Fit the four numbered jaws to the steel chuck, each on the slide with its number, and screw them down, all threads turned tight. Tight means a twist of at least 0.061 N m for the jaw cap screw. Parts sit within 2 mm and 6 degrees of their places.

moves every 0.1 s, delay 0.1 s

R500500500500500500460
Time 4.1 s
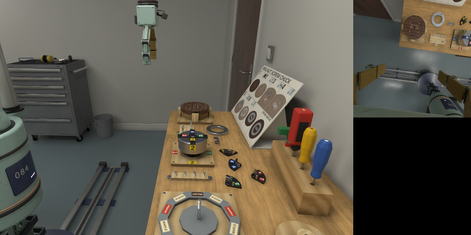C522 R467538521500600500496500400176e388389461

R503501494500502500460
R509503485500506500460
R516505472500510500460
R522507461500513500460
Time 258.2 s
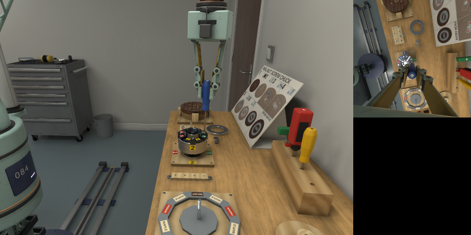C522 R524549427500600500590500456025e424402423

R500501499500541499500
R500501499500541500500
R501501499500541500500
R500501500500541500500
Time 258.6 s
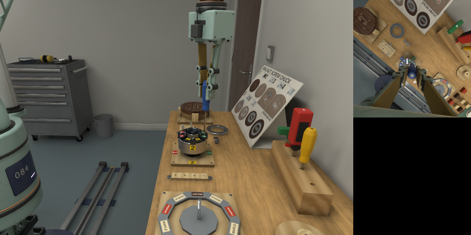C522 R524549427500600500540500408025e424402422

R500501500499541500500
R501501500500541500500
R500501500500541500500
R499501499500541499500
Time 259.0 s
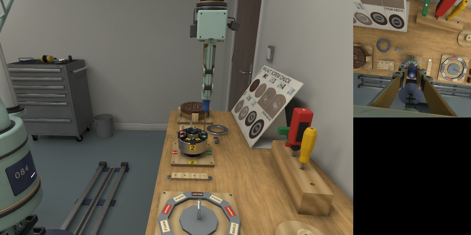C522 R524549427500600500486500401025e424402423

R500501500500541500500
R500501500500541500500
R500501500500541500500
R500501500500541500500
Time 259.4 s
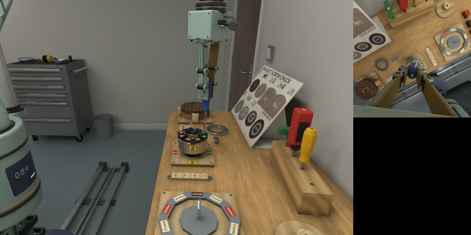C522 R524549427500600500431500428025e424402422

R500501500500541500500
R500501500500541500500
R499501500500541500500
R500501500500541500500
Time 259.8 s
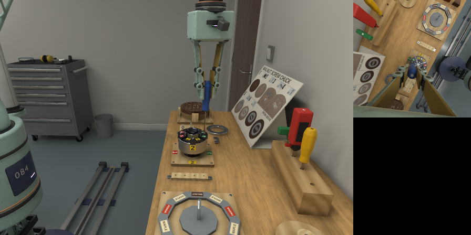C522 R524549427500600500402500483025e424402423

R500501500500541500500
R500501500500541500500
R500501500500541500500
R500501500500541500500
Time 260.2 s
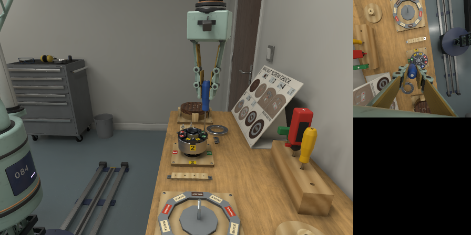C522 R524549427500600500414500550025e424402423

R500501500500541500500
R500501500500540500500
R500501500500535500500
R500501500500529500500
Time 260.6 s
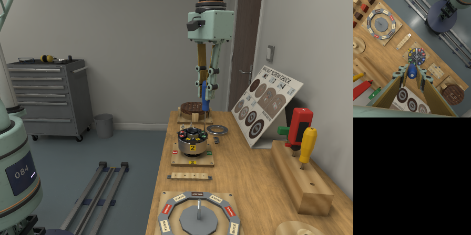C522 R524549427500600500451500587025e424402423

R500501500500521500500
R500501500500514500500
R500501500500507500500
hold
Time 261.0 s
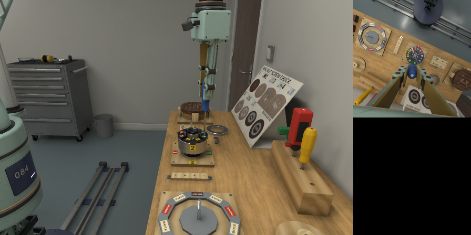C522 R524549427500600500478500598025e424402422

hold
R500497500500482500500
R500494500500465500500
R500494500500460500500
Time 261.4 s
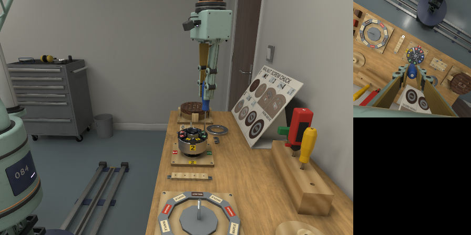C522 R524548427500600500454500589025e423402422

R500498500500460500500
R500500500500460500500
R500500499500460500500
R501499499500460500500
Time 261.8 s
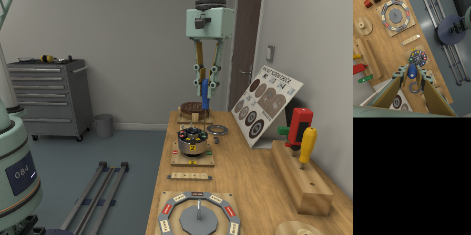C522 R524547427500600500415500553025e423401422

R501500500500460500500
R500500500500460500500
R500500500500460500500
R500500500500460500500
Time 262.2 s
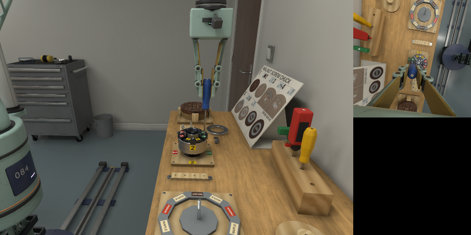C522 R524547427500600500401500487025e423402422

R500500500500459500500
R500500500500459500500
R501499500500460500500
R501500500500460500500
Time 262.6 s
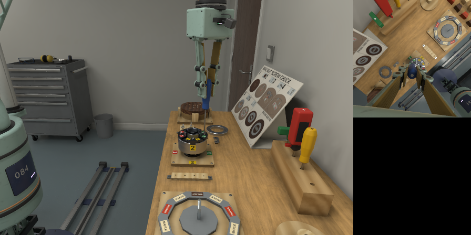C522 R524547427500600500427500432025e423402422

R500500500500460500500
R500500500500460500500
R500499500499459500500
R500500501499459500500
